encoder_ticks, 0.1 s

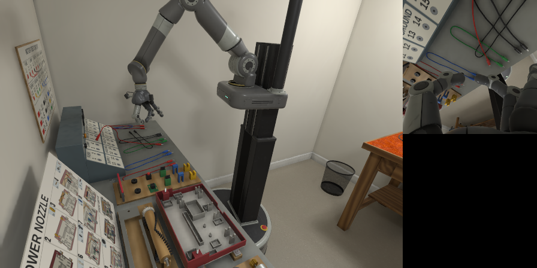R joints -3 42 -15 108 15 45 84, 559 -50 165, -5 12 -99, -60 -80 -7, 19, tips 0 -22 158, 30 125 157, 0 20 160, -30 125 157. Torso joints 920. Base. Camera 566 1036 609, -26 -87 -43, -96 26 6
2010,2521,1873,3279,2224,2557,3002,19,0,-22,158,30,125,157,0,20,160,-30,125,157,920,0,0,2048

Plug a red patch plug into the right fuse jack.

1994,2569,1849,3263,2147,2625,2983,19,0,-22,158,30,124,157,0,21,159,-30,125,156,920,0,0,2048
